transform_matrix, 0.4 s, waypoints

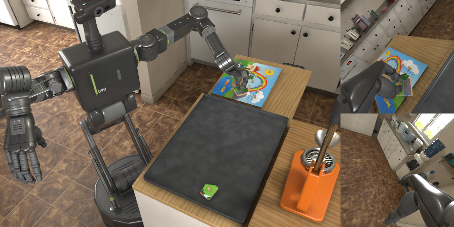R 530 -349 460, 0 0 -100, 92 -39 0, 96, tips 15 -12 123, 21 106 124, 4 106 125, -13 107 122, -28 104 102. L 249 602 71, 1 0 -100, 13 -99 0, 5, tips 15 -35 124, 23 -53 125, 6 -56 125, -10 -42 58, -22 -42 52. Base. Camera 1195 -278 1102, -66 32 -68, 51 86 -8
right matrix: 0.388 0.921 -0.002 0.530 0.921 -0.388 0.000 -0.349 -0.001 -0.002 -1.000 0.460; gripper: 0.096; thumb: 0.015 -0.012 0.123; index: 0.021 0.106 0.124; middle: 0.004 0.106 0.125; ring: -0.013 0.107 0.122; little: -0.028 0.104 0.102
left matrix: 0.992 0.127 0.010 0.249 0.127 -0.992 -0.003 0.602 0.009 0.005 -1.000 0.071; gripper: 0.005; thumb: 0.015 -0.035 0.124; index: 0.023 -0.053 0.125; middle: 0.006 -0.056 0.125; ring: -0.010 -0.042 0.058; little: -0.022 -0.042 0.052
base: 0.000 0.000 0.000

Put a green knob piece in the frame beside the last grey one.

right matrix: 0.388 0.921 -0.003 0.529 0.921 -0.388 0.000 -0.349 -0.001 -0.003 -1.000 0.460
left matrix: 0.762 0.648 0.004 0.161 0.648 -0.762 0.004 0.668 0.006 0.000 -1.000 0.044; gripper: 0.000; thumb: 0.016 -0.042 0.122; index: 0.023 -0.050 0.124; middle: 0.006 -0.053 0.124; ring: -0.011 -0.042 0.058; little: -0.021 -0.041 0.053
